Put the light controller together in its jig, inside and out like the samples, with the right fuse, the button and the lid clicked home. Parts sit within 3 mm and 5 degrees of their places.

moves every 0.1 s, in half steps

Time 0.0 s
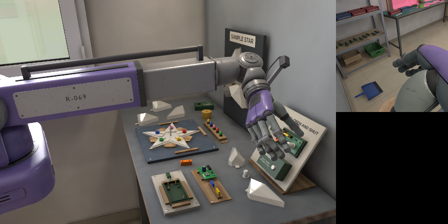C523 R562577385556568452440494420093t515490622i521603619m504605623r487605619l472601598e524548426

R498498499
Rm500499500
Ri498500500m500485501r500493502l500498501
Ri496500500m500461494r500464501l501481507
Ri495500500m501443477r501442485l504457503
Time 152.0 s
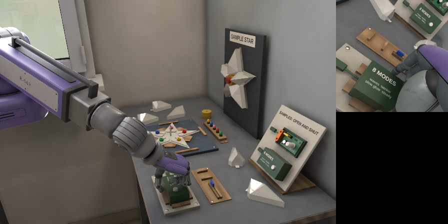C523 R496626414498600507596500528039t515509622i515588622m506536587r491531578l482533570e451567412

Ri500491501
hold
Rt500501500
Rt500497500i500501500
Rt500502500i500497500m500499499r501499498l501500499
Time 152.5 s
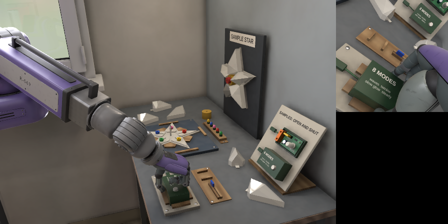C523 R497626414498600507596500528034t515510622i515582623m506536587r491531578l482533570e451568412

Rt500507500i500491500m500498496r501499496l501499496
Rt501512499i501487500m500498496l502499496
Rm500498496r500499496l502499496
Rt501512498i501486499m500498496r500499496l502500496
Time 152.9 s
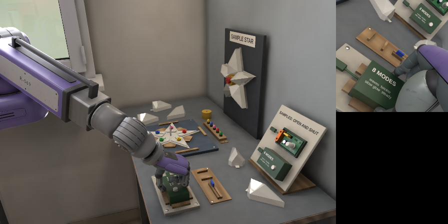C523 R497626414498600507596500528029t515513622i515580623m506535583r492531575l483532567e452568412

Rm500498496r500499496l501499496
Rm500499496r500499496l501499496
Rm500499496r500499496l500499496
Rm500499496r500499496
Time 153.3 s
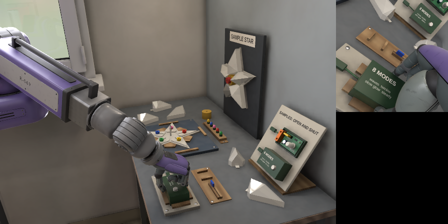C523 R497626414498600507596500528027t515513622i515579623m506533578r492529570l484530561e451568412

Rm500499496r500499496l500500498
Rm501499496r500499496l500501498
R500498500
R500494500m500500497r500500497
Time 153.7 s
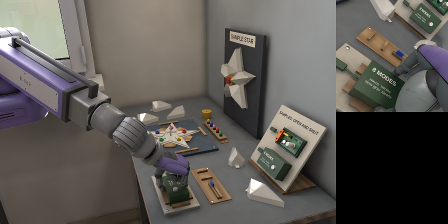C523 R497626414498600507596500528027t515513622i515579623m507531573r492528566l483531557e452567412

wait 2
Ri501487499m500501498r500501498
hold
Rt500510498i501488499m500501499l501500500
Rt500507499i501491500
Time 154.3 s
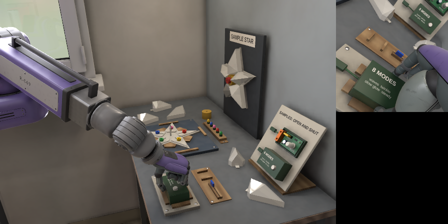C523 R497626414498600507596500528027t515513622i515579623m507532570r492529564l483531557e451567412

R499502502t500504499i501493500m500500501l501500501
R499504502t499503499i500494500m500500503l500500502
Rt499504499i500492500m500500504r499501501l500500503
Rt500508499i501488500m500500502r499501500
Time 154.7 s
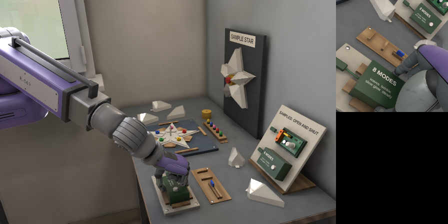C523 R496626414498600507596500528028t515513622i515580623m507532573r492529565l483531558e451568412

Rt500509499i501486500m500500499r499500498l501500501
Rt501510498i502485499m500500498l501500499
Rt501511498i501486499m500500498r500500497
Rt500506499i500493500m500500499r500500499
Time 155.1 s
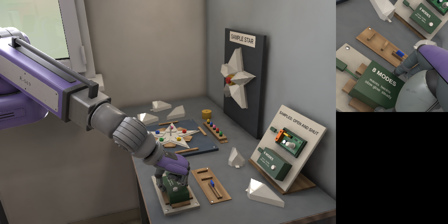C523 R497626414498600507596500528028t515513622i516579623m507532571r492529564l483531557e451568412

Rt499500500i500501500m500500501r500500501l500500501
Rt500499500
Ri500501500
Rt500499500
Rt500498500i500501500
Rt500494500i500504500m500500501r500500501l500500501
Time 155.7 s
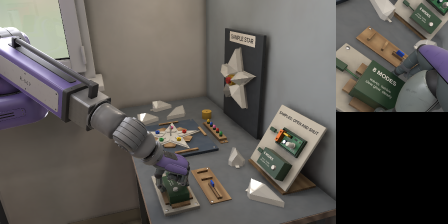C523 R496626414498600507596500528031t515512622i515583623m507532572r492529566l483531558e451568412

Rt500493500i500506499m500501508r500500504l500500506
Rt500495500i500506499m500502510r500499506l500500508
Rm500503510r499502508l500500505
Rm499503507r499502506l501500505
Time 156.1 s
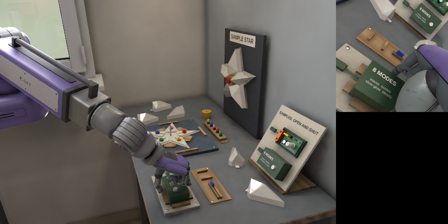C523 R496626414498600507596500528042t515505622i515589622m507534582r492529572l482531564e451568412

Rm499502505r499502505l500500504
Rr500501503l500501502
Rl500501502
Rl500501503
Rl500501503
hold
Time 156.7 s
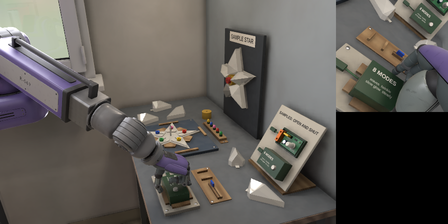C523 R496626414498600507596500528043t515504622i515590622m506536586r491531578l482532570e451568412

R500498500
R500488500
R500478500
R499474502
